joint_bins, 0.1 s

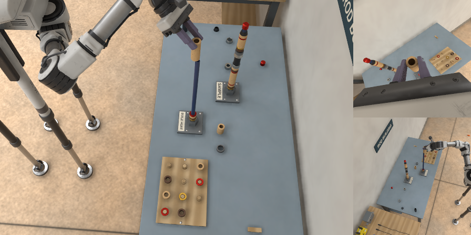R joints 74 109 -56 105 -104 94 59, 755 -191 506, 65 -34 -68, -47 -89 -1, 28. Torso joints 587. Base. Camera 715 -889 1267, -1 49 -87, 100 3 0

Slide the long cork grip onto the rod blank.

128 127 127 129 127 127 129 57 128 128 128 128
